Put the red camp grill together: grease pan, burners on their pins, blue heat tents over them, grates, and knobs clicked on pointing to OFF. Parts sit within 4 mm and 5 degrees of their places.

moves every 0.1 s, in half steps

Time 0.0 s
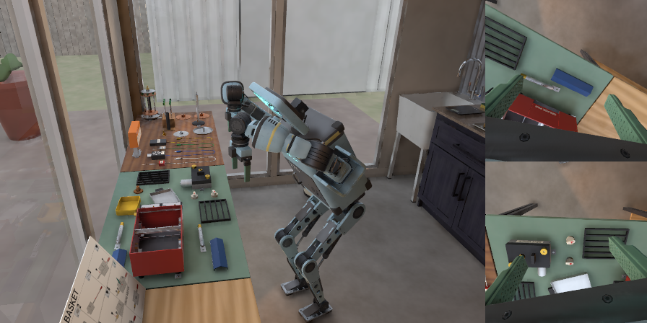C526 R491677683500600500540500408110e487650754 L499678582500600500540500408110e569648561

hold
R500496500e491508495 L500494500e496506495
R502482501e477520483 L502482501e487512490
R502468501e474516476 L502468501e483506490
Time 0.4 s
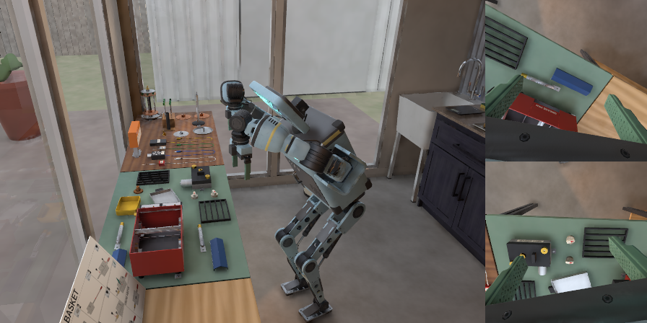C526 R491674683500600500540500408110e485652753 L499675582500600500540500408110e568649560

R501456498499500502500e485494482 L500456500e482496495
R501446498e499466490 L500446500499500502500e483484502
R502448501e506458497 L502448501e491476504
R502456501e507460499 L502456501e497468505
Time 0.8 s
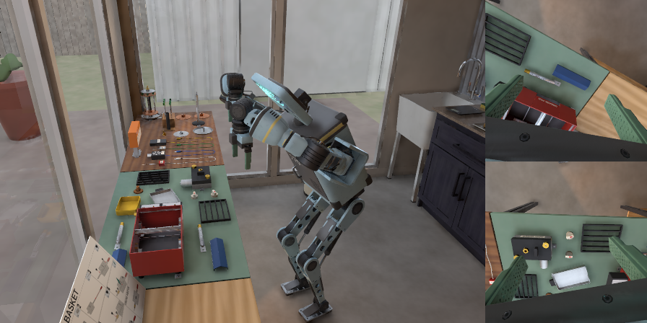C526 R491664683499600500540500408110e484646750 L499664582499600500540500408110e565646560

R500462500e506462501 L500462500e502464505
R500462500e506460501 L500462500e502460505
R500460500e508458502 L500460500e503458506
R500460500e508460502 L500460500e503458506
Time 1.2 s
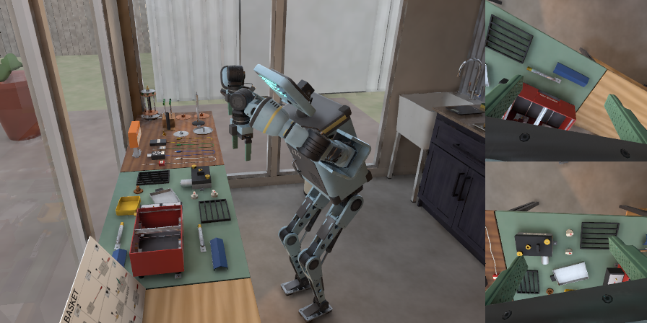C526 R491655683499600500540500408110e486637750 L500655582499600500540500408110e565637562

R500462500e506460501 L500462500e502460508
R498464499e508460502 L498464499e502460508
R498476499e507466504 L498478499e504468505
R497494498501500498500e503484504 L497496498501500498500e501484503
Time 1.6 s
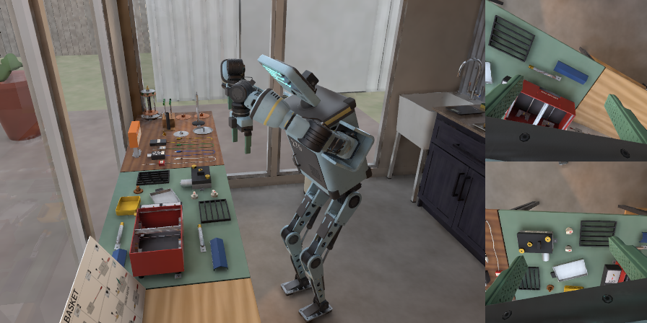C526 R491647683499600500540500408110e487629751 L499647582499600500540500408110e566628563

R496504500 L497506498
hold
hold
hold
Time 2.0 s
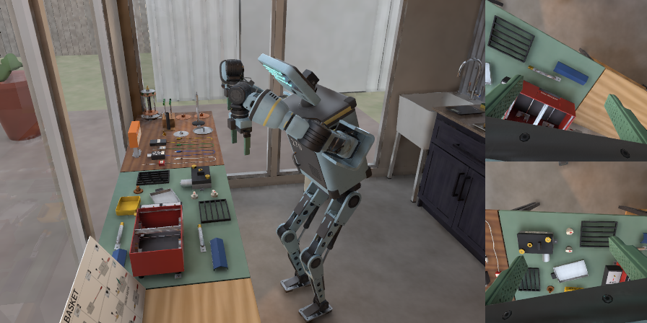C526 R491648683500600500540500408110e487629751 L499649582500600500540500408110e566628563

hold
B501499496
B505495488
B509491477
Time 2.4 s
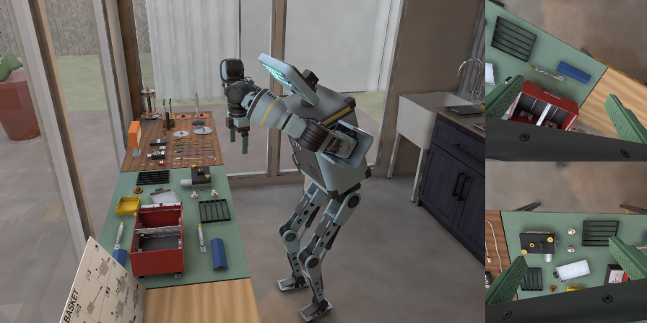C526 R490647686500600500538501407110e487629753 L495648585499600500538500408110e563628564

B513486465
B517482455
B520478447
B522475439
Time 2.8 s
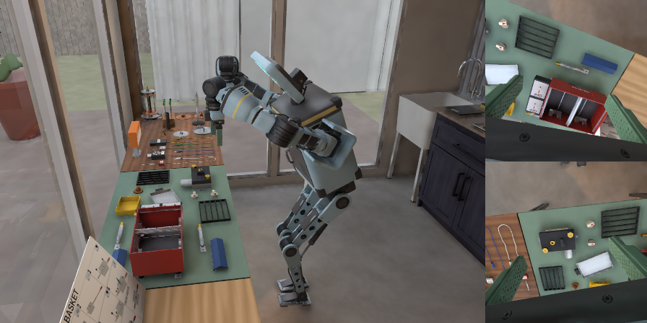C526 R480648707500600500524500403110e488629772 L471649606500600500524500403110e538628574

R499500502 B523473433
B525471428
B527469425
B528468423
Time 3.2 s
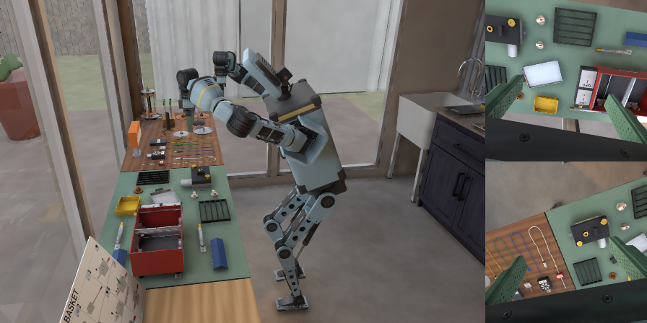C526 R472648741500600500501500400110e494629801 L441648645500600500502500400110e500628598

B527468423
B526469425
B525471429
B524473434
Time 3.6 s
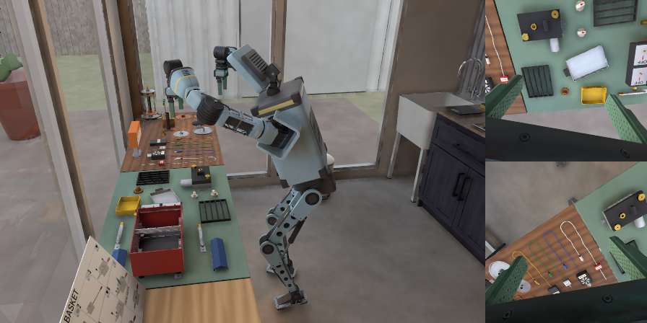C526 R473648777500600500479500402110e508629831 L420648691500600500479500402110e467628632

B521476441
B519479448
B515484457
B512487467
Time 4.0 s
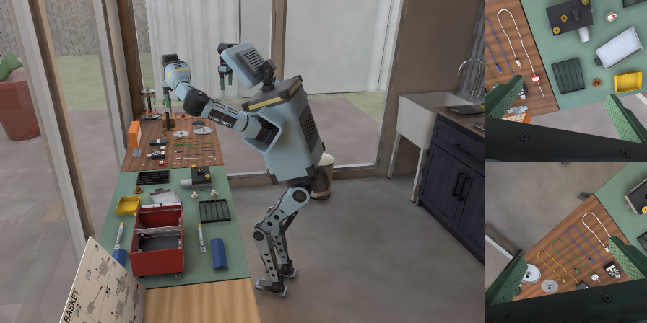C526 R478648801500600500464500407110e521629850 L413649723500600500464500407110e448628660

B508491478
B504496489
hold
hold
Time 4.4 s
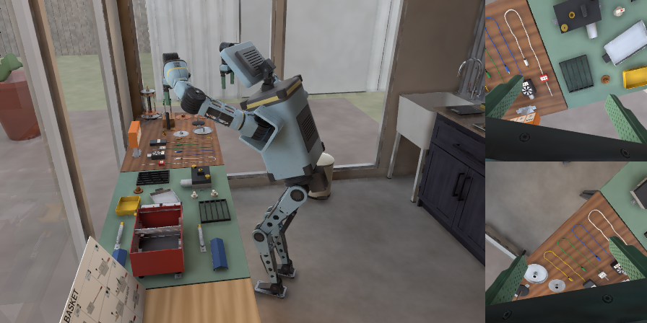C526 R479648805500600500461500408110e526629854 L412648729500600500462500408110e444628668

hold
hold
hold
hold
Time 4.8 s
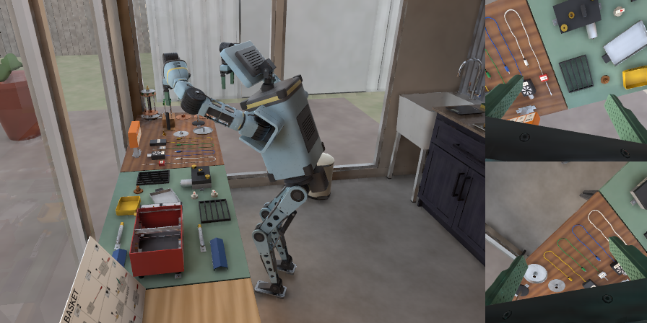C526 R479648805500600500461500408110e525629854 L412648729500600500462500408110e444628667

hold
hold
L497506496500494500500
L495518493501486503460e504496481
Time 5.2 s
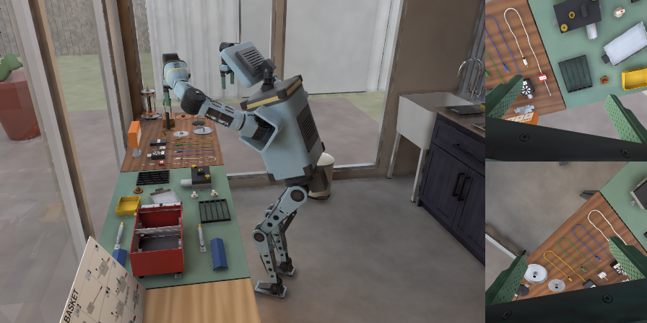C526 R479648804500600500461500408110e525629854 L412649728500600500463500407110e444628667

L487538482502472505500e507494463
L483554472502456508500e509496450
L477568464501442510500e509502448
L475578459500436512500e505512450
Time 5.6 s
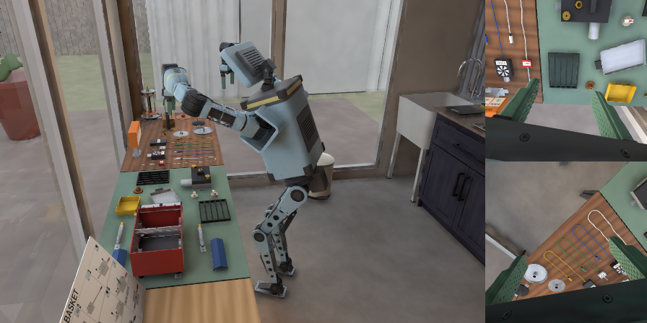C526 R479648804500600500461500408110e525629854 L407662722493600500501500400070e446628657

L472586455498432512500
L472590452498428512500
L472584455496430511500
L475584454494430510500
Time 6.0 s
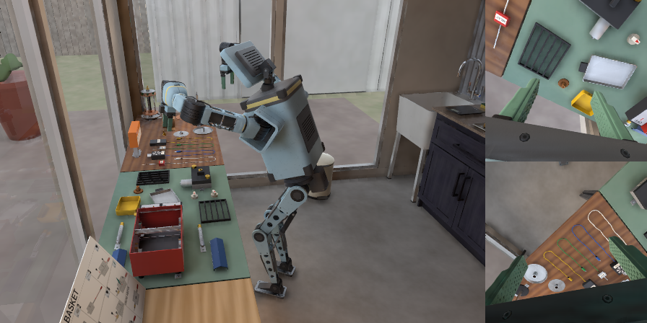C526 R479648804500600500461500408110e525629854 L401682711486599491552499414070e446634649

L477582455492432510500
L477582455491432509500
L476584452491430509500
L475588450489428508500
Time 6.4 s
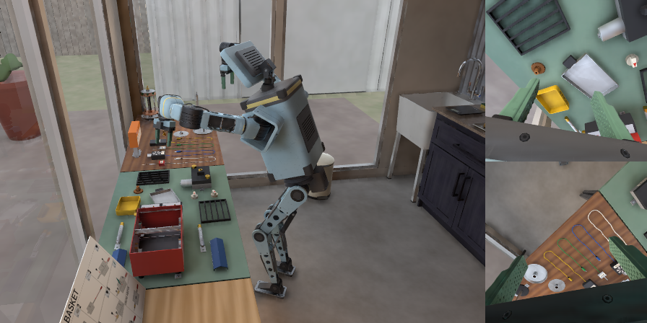C526 R479648804500600500461500408110e525629854 L396701701489597477588499453070e444641648

L477586451487430507500
L481582455488432505500
L482584454487430502500
L482588454486428501500
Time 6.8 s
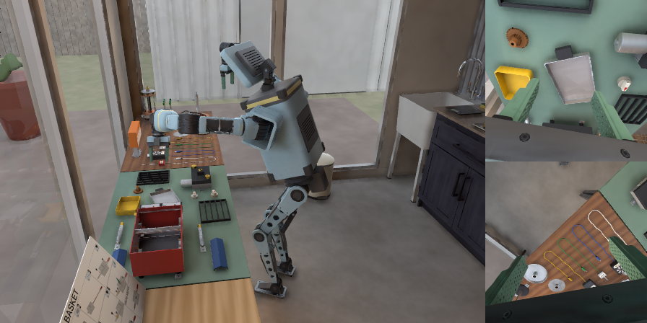C526 R479648804500600500461500408110e525629854 L391720690503594465600499506070e440650652

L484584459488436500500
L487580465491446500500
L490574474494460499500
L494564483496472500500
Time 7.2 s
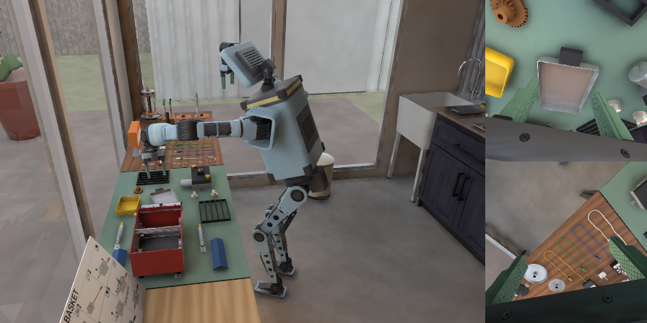C526 R479648804500600500461500408110e525629854 L389737684518591463590500543070e437662659

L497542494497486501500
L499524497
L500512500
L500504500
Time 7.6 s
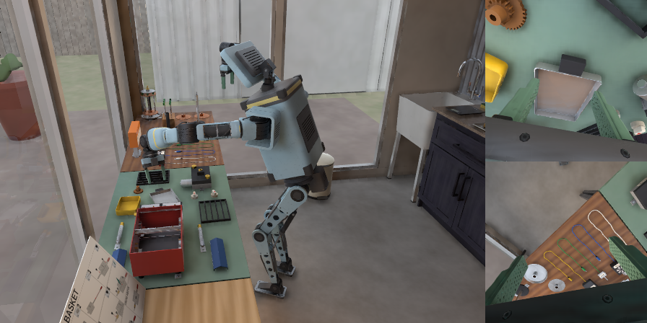C526 R479648804500600500461500408110e525629854 L389742683519591463589500546070e437666661

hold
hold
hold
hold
